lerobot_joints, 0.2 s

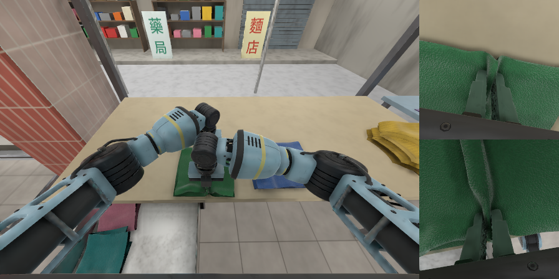R joints 94 11 -83 94 68 -93 81, 448 10 819, 0 0 -100, 0 -100 0, 9. L joints 97 -1 -73 49 63 -88 -133, 614 7 819, 4 -1 -100, -1 -100 1, 8. Torso joints 409. Base. Head 0 45. Camera 193 0 1318, 71 0 -71, 0 -100 0
{"right_j1.pos": 94.3, "right_j2.pos": 11.4, "right_j3.pos": -83.3, "right_j4.pos": 94.2, "right_j5.pos": 68.4, "right_j6.pos": -93.5, "right_j7.pos": 81.2, "right_grip.pos": 8, "left_j1.pos": 97.0, "left_j2.pos": -1.1, "left_j3.pos": -72.8, "left_j4.pos": 49.2, "left_j5.pos": 63.0, "left_j6.pos": -88.1, "left_j7.pos": -133.2, "left_grip.pos": 8, "t1.pos": 409.3, "forward.pos": 0.0, "left.pos": 0.0, "turn_left.pos": 0.0, "pan.pos": -0.1, "tilt.pos": 45.0}

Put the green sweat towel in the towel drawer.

{"right_j1.pos": 94.0, "right_j2.pos": 11.3, "right_j3.pos": -83.5, "right_j4.pos": 93.8, "right_j5.pos": 68.4, "right_j6.pos": -93.3, "right_j7.pos": 81.0, "right_grip.pos": 4, "left_j1.pos": 96.9, "left_j2.pos": -1.2, "left_j3.pos": -72.9, "left_j4.pos": 48.7, "left_j5.pos": 62.8, "left_j6.pos": -87.8, "left_j7.pos": -133.4, "left_grip.pos": 5, "t1.pos": 409.0, "forward.pos": 0.0, "left.pos": 0.0, "turn_left.pos": 0.0, "pan.pos": -0.2, "tilt.pos": 45.0}
